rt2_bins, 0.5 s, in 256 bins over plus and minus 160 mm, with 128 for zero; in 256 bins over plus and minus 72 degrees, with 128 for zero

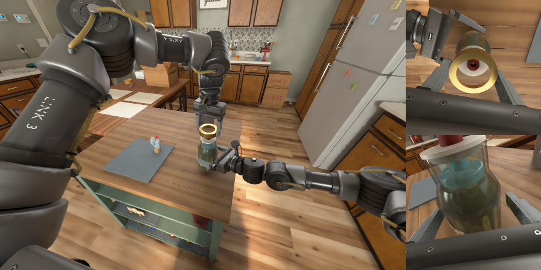R 573 105 83, 44 86 -25, 89 -46 0, 110. L 576 112 215, 0 0 -100, 25 97 0, 75. Base. Camera 135 22 529, 77 20 -60, 25 -97 0

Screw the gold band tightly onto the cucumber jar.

0 131 134 126 128 128 128 0 128 128 128 128 128 128 104 128 128 128
